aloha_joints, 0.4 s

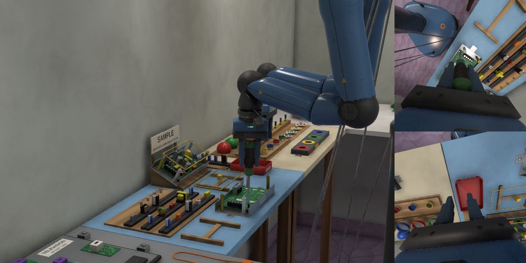R joints 2 -2 100 0 -98 -8, 422 -230 124, 0 0 -100, -10 100 0, 32. L joints -10 -22 124 0 -101 -50, 295 177 158, 1 0 -100, 87 50 0, 30. Torso joints 840. Base. Camera -392 1637 650, 49 -84 -24, -86 -50 -1
[-0.176, -0.385, 2.158, 0.002, -1.767, -0.872, 0.32, 0.041, -0.039, 1.749, -0.002, -1.710, -0.137, 0.34, 0.840, 0.000, 0.000, 0.000]

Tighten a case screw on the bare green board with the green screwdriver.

[-0.169, -0.377, 2.149, 0.007, -1.774, -0.940, 0.00, 0.040, -0.039, 1.750, -0.002, -1.710, -0.137, 0.34, 0.840, 0.000, 0.000, 0.000]
